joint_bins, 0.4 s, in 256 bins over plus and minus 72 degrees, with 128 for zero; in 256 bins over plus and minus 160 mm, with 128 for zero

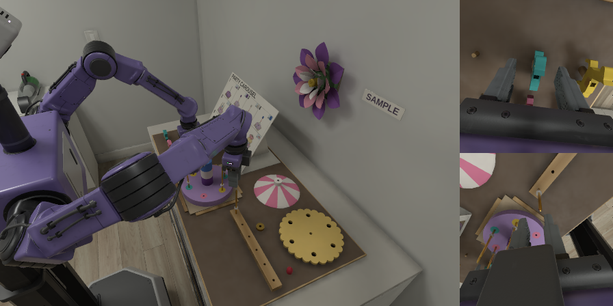R joints 132 28 46 86 -25 -90 109, 552 -175 183, 0 0 -100, -69 -73 0, 24. L joints 137 -11 -1 94 25 -50 97, 536 194 52, 0 0 -100, -100 8 0, 57. Torso joints 741. Camera 280 -686 755, 35 70 -63, 89 -45 -1

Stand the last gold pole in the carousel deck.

122 129 124 132 119 140 124 65 128 128 128 128 128 128 128 154 128
